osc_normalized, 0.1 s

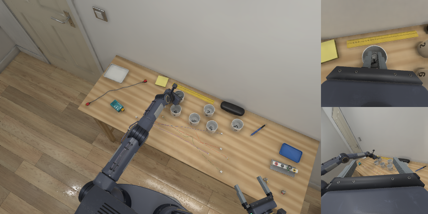R 298 -428 404, 79 61 -7, 57 -78 -26, 110. L 809 -1 50, 62 -32 -72, -46 -89 0, 16. Camera 60 -153 1502, 39 15 -91, 29 -96 -4

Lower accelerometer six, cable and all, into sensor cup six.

[0.000, 0.000, 0.000, 0.000, 0.000, 0.000, -1.00, 0.000, 0.000, 0.000, 0.000, 0.000, 0.000, 0.71]
